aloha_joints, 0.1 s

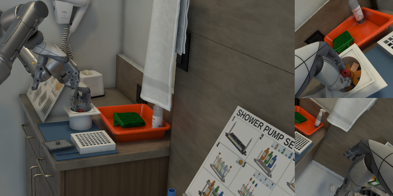R joints 59 76 -23 114 -105 94 -135, 553 -293 362, 0 0 -100, 100 0 0, 104, tips 9 -10 133, 25 112 135, 7 113 135, -11 113 131. L joints 82 52 -103 96 45 -49 90, 754 194 87, 0 0 -100, -100 -4 0, 12, tips 15 -31 134, 16 -71 135, 7 -47 74, -11 -43 65. Torso joints 716. Base. Camera 293 -1726 818, 35 88 -32, 93 -35 6
[1.428, 0.901, -1.792, 1.674, 0.780, -0.852, 1.569, 0.11, 0.015, -0.031, 0.134, 0.016, -0.071, 0.135, 0.007, -0.047, 0.074, -0.011, -0.043, 0.065, 1.029, 1.326, -0.404, 1.987, -1.836, 1.643, -2.355, 1.00, 0.009, -0.010, 0.133, 0.025, 0.112, 0.135, 0.007, 0.113, 0.135, -0.011, 0.113, 0.131, 0.716, 0.000, 0.000, 0.000]

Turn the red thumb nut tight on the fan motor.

[1.436, 0.798, -1.757, 1.636, 0.858, -1.194, 1.932, 0.14, 0.015, -0.028, 0.134, 0.016, -0.073, 0.136, 0.007, -0.047, 0.074, -0.011, -0.043, 0.065, 1.022, 1.324, -0.399, 1.989, -1.840, 1.643, -2.355, 1.00, 0.009, -0.010, 0.133, 0.025, 0.112, 0.135, 0.007, 0.113, 0.135, -0.011, 0.113, 0.131, 0.718, 0.000, 0.000, 0.000]
